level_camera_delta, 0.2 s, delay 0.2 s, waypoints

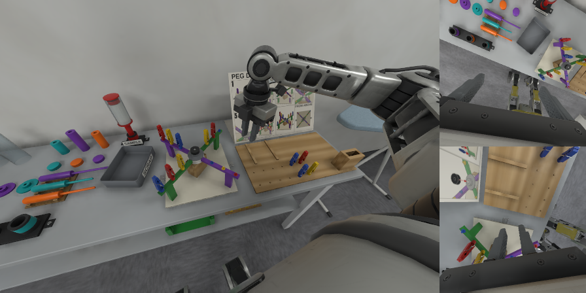R 94 309 363, 0 100 0, 65 0 -76, 24. L -372 50 188, 0 100 0, 91 0 41, 110. Base. Head -24 45. Camera 475, 0 71 71, 100 0 0

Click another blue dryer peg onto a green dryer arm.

R549516487500513499500 L500500500 B501500500
